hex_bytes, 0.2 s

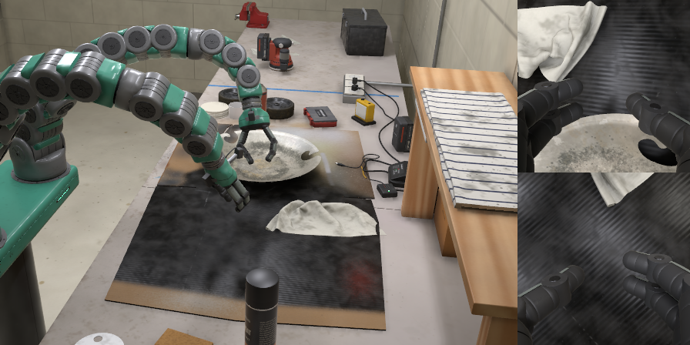R -44 798 1397, 33 90 29, 68 -1 -73, 32, tips 0 -25 145, 12 24 146, -12 24 146. L 23 792 1646, 17 84 -52, -97 22 5, 36, tips 0 28 145, 12 -25 146, -12 -25 146. Camera 930, 1 45 89, 100 -3 0

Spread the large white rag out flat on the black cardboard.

91082B9208267C26FCB458008008008008008008008008007CF6D68F97AA7EF899B3C800800800800800800800800800
